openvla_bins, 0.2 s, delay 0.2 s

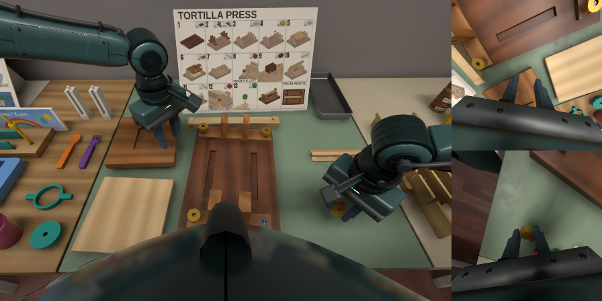R 236 122 461, 1 63 78, -62 -60 50, 27. L -134 -29 530, 0 64 76, -63 59 -50, 32. Base. Head 0 51. Camera 504, 0 -63 -78

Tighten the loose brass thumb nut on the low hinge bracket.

108 127 124 128 87 76 1 148 114 147 128 90 85 74 128 128 128 128 128
